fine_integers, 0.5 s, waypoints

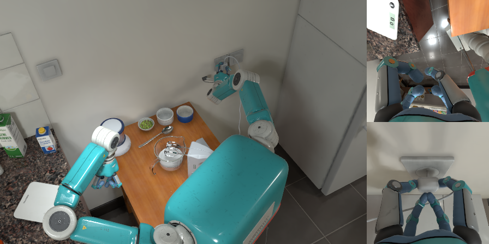R 528 -729 181, 36 -93 1, -66 -25 71, 22, tips 0 -32 122, 33 0 122, 0 3 119, -5 0 120. L 370 228 381, -2 24 -97, 10 -96 -25, 6, tips 0 0 123, 19 0 91, 0 -19 91, -19 0 91. Base. Camera -345 597 1561, 44 -49 -75, -77 -64 -3
52844,-72861,18054,15997,-3335,9002,2155,0,-3172,12186,3342,0,12229,0,323,11918,-533,0,12000,37008,22805,38092,-28893,-1546,154,640,0,40,12325,1934,0,9092,0,-1940,9094,-1920,0,9058,0,0,0

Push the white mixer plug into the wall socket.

53228,-73176,18126,16102,-3262,9051,734,0,-238,10710,-958,200,9529,0,-2719,8747,2751,0,8631,36961,22808,38104,-28897,-1554,154,608,0,20,12313,1918,0,9122,0,-1926,9078,-1931,0,9051,62,1,-7
